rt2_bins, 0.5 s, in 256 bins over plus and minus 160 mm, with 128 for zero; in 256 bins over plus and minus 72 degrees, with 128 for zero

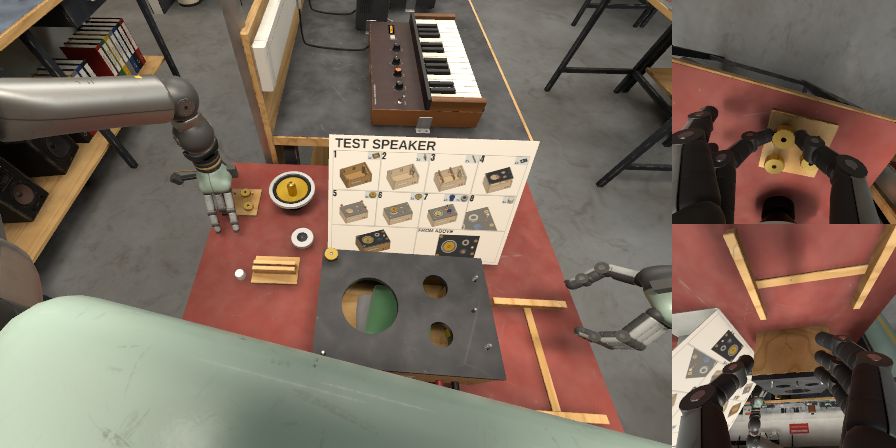R 363 -370 964, -6 57 -82, -99 -11 0, 70, tips 0 -45 145, 23 44 147, 0 43 147, -23 43 147. L 510 405 835, -1 1 -100, 93 37 0, 21, tips 0 20 144, 23 -80 144, 0 -18 145, -23 -85 142. Base. Camera 122 15 1473, 52 12 -85, 23 -97 0

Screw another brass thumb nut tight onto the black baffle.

0 128 128 128 128 128 128 112 128 128 128 128 128 128 128 128 128 128 128 128 128 128 153 128 128 128 244 128 128 128 128 130 129 128 128 128 128 131 130 128 128 128
